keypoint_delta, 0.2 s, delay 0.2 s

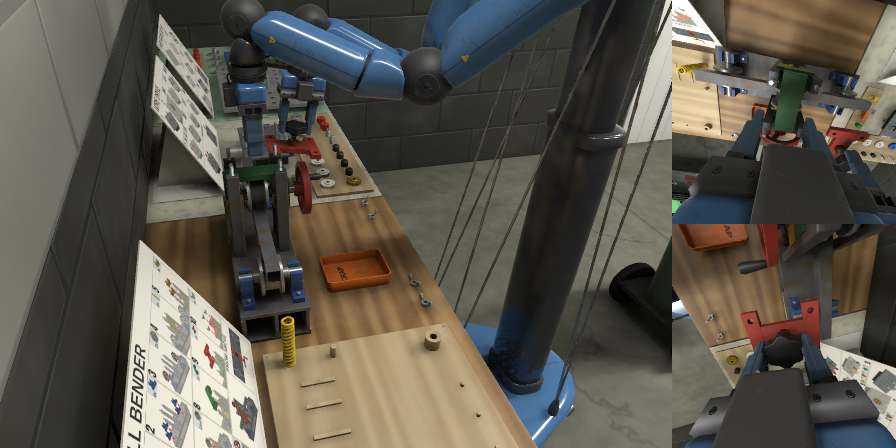R -84 496 1121, -16 99 -4, -96 -17 -24, 49. L -150 445 936, 0 100 0, -24 0 97, 56. Base. Camera 758, 1 56 83, 100 -1 0

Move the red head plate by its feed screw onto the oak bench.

R565586523476499494496496499 L499500507498499501498500501 B500500500
